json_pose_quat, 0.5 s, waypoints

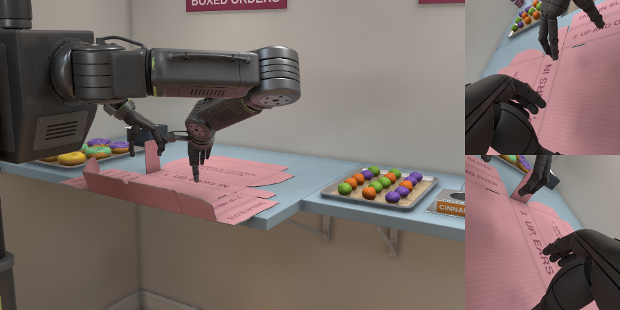R 474 -100 924, 14 12 -98, 73 65 19, 81, tips 13 -10 103, 18 89 104, 3 89 106, -11 90 102, -24 88 86. L 469 65 954, 1 0 -100, -69 72 -1, 60, tips 13 -3 104, 17 -75 105, 4 -76 105, -10 -76 102, -23 -78 91. Base. Camera -575 -911 1262, 81 54 -22, 55 -83 0
{"right": {"position": [0.474, -0.100, 0.924], "rotation": [0.038, 0.407, 0.908, 0.085], "gripper": 0.081, "thumb": [0.013, -0.010, 0.103], "index": [0.018, 0.089, 0.104], "middle": [0.003, 0.089, 0.106], "ring": [-0.011, 0.090, 0.102], "little": [-0.024, 0.088, 0.086]}, "left": {"position": [0.469, 0.065, 0.954], "rotation": [0.005, -0.371, 0.928, -0.001], "gripper": 0.060, "thumb": [0.013, -0.003, 0.104], "index": [0.017, -0.075, 0.105], "middle": [0.004, -0.076, 0.105], "ring": [-0.010, -0.076, 0.102], "little": [-0.023, -0.078, 0.091]}, "base": [0.000, 0.000, 0.000]}

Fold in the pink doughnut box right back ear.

{"right": {"position": [0.528, -0.212, 0.923], "rotation": [0.058, 0.332, 0.929, 0.154], "thumb": [0.012, -0.010, 0.103], "middle": [0.003, 0.090, 0.106]}, "left": {"position": [0.427, -0.041, 0.890], "rotation": [0.005, -0.460, 0.888, -0.007], "thumb": [0.012, -0.004, 0.105], "index": [0.017, -0.076, 0.105]}, "base": [0.000, 0.000, 0.001]}
